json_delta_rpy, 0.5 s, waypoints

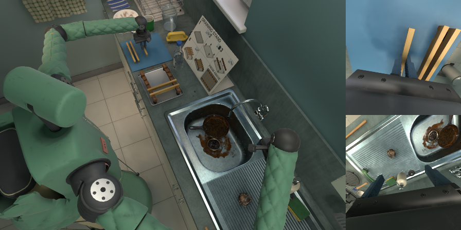R 683 -409 1220, 0 0 -100, 36 93 0, 110. L 663 689 912, 0 0 -100, -99 13 0, 11. Base. Camera 215 -485 2140, 25 42 -87, 86 -50 0

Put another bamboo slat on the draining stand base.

{"right": {"position": {"x": -0.8, "y": -0.7, "z": 0.2}}, "left": {"position": {"x": -17.1, "y": -72.5, "z": 54.8}, "rotation": {"roll": 0.1, "pitch": -0.1, "yaw": -15.0}, "grip": 0.00}}
